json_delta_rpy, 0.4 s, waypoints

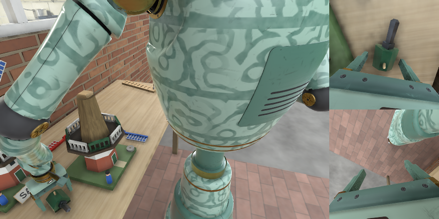R 134 -320 959, -1 0 -100, 0 100 0, 110. L 208 522 773, 1 -1 -100, -41 91 -1, 88. Base. Camera -354 362 1402, 76 -40 -51, -46 -89 -1

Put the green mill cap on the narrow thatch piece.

{"right": {"position": {"x": -0.7, "y": 0.3, "z": 0.1}, "rotation": {"roll": 0.0, "pitch": -0.7, "yaw": -0.1}}, "left": {"position": {"x": 0.0, "y": 0.0, "z": -16.0}, "rotation": {"roll": 0.1, "pitch": -0.1, "yaw": -0.5}, "grip": 0.79}, "base": {"forward": -0.2, "left": 0.2, "turn_left": 0.0}}
